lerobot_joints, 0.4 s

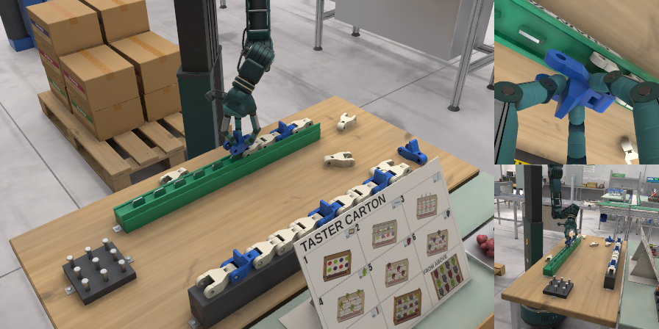R joints 83 3 115 -32 -89 -135, 61 -353 121, -3 -3 -100, 72 70 -4, 27, tips 0 -21 152, 20 11 152, -19 11 152. Torso joints 811. Base. Camera 262 -1548 921, -12 80 -59, 99 13 -4
{"j1.pos": 82.7, "j2.pos": 2.8, "j3.pos": 115.3, "j4.pos": -32.4, "j5.pos": -89.4, "j6.pos": -134.9, "grip.pos": 18, "thumb_x.pos": 0.0, "thumb_y.pos": -20.6, "thumb_z.pos": 152.0, "index_x.pos": 19.8, "index_y.pos": 11.4, "index_z.pos": 152.0, "middle_x.pos": -18.7, "middle_y.pos": 10.8, "middle_z.pos": 152.0, "t1.pos": 811.0, "forward.pos": 0.0, "left.pos": 0.0, "turn_left.pos": 0.0}

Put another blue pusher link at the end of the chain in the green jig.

{"j1.pos": 85.6, "j2.pos": 2.2, "j3.pos": 114.5, "j4.pos": -31.3, "j5.pos": -86.7, "j6.pos": -136.5, "grip.pos": 8, "thumb_x.pos": 0.0, "thumb_y.pos": -8.3, "thumb_z.pos": 146.5, "index_x.pos": 3.9, "index_y.pos": 2.5, "index_z.pos": 144.1, "middle_x.pos": -2.2, "middle_y.pos": 1.1, "middle_z.pos": 143.5, "t1.pos": 811.0, "forward.pos": 0.1, "left.pos": 0.0, "turn_left.pos": 0.0}
